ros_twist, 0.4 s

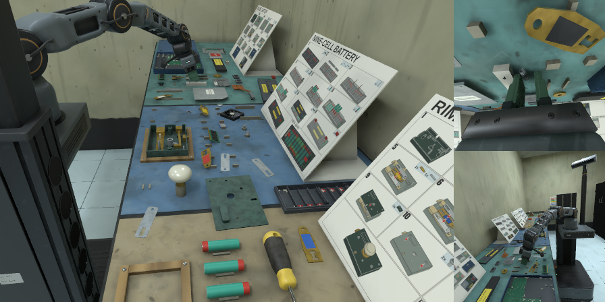R 579 -435 822, 3 -34 -94, 100 9 0, 21. Base. Camera -700 -377 1225, 85 -14 -51, -14 -99 4

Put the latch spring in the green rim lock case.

twist: {linear: {x: 0.001, y: 0.004, z: -0.001}, angular: {x: 0.00, y: 0.00, z: 0.00}}
gripper: {position: 0.000}
cmd_vel: {linear: {x: 0.000, y: 0.000}, angular: {z: 0.000}}
